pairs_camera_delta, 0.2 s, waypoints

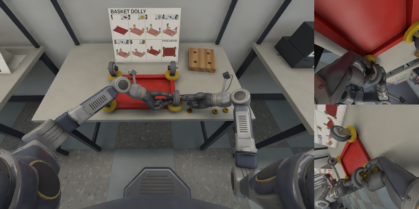R 122 -32 630, -100 3 -3, -3 -1 100, 25, tips 15 27 124, 24 67 125, 6 67 125, -10 42 58, -22 41 53. L 61 -31 630, 100 -4 2, 0 -58 -81, 18, tips 13 -29 124, 24 -62 125, 6 -63 125, -10 -43 56, -22 -42 51. Base. Head 0 57. Camera 599, 0 -54 -84

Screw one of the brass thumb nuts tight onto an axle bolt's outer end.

R: position x=+0 y=+0 z=+0 rotation rx=+25.9 ry=-0.6 rz=+1.0 grip=-1 thumb thumb_x=+0 thumb_y=+1 thumb_z=+0 index index_x=+0 index_y=+0 index_z=+0 middle middle_x=+0 middle_y=+0 middle_z=+0 ring ring_x=+0 ring_y=+0 ring_z=+0 little little_x=+0 little_y=+0 little_z=+0 | L: position x=+0 y=+2 z=+1 rotation rx=-26.1 ry=+1.1 rz=-0.1 grip=-15 thumb thumb_x=+3 thumb_y=-18 thumb_z=-5 index index_x=-2 index_y=+8 index_z=-2 middle middle_x=+0 middle_y=+6 middle_z=-2 ring ring_x=+0 ring_y=+0 ring_z=+0 little little_x=+1 little_y=+0 little_z=+0 | base forward=+0 left=+0 turn_left=+0.0
